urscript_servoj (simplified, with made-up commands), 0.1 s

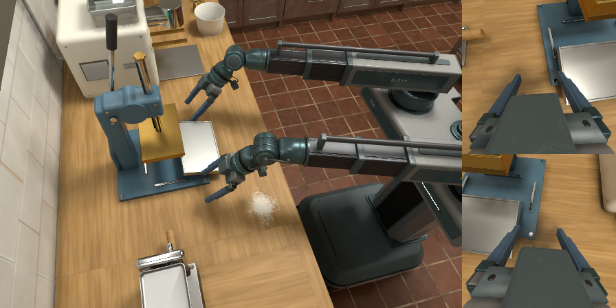R joints 19 96 95 22 -54 -28, 766 -340 54, 65 9 -75, 6 -100 -7, 78. L joints -18 96 99 -8 -50 18, 770 -39 53, 64 -10 -76, -7 -99 7, 78. Torso joints 645. Camera 827 408 927, -15 -52 -84, -97 24 2
right: servoj([0.3290, 0.096, 0.095, 0.3758, -0.9422, -0.4838])
right: rq_move(7)
left: servoj([-0.3157, 0.096, 0.099, -0.1366, -0.8701, 0.3163])
left: rq_move(7)
set_torso([0.645])

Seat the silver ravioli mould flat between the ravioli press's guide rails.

right: servoj([0.3173, 0.115, 0.114, 0.3954, -0.9458, -0.4825])
right: rq_move(0)
left: servoj([-0.3095, 0.115, 0.119, -0.1022, -0.8563, 0.2912])
left: rq_move(0)
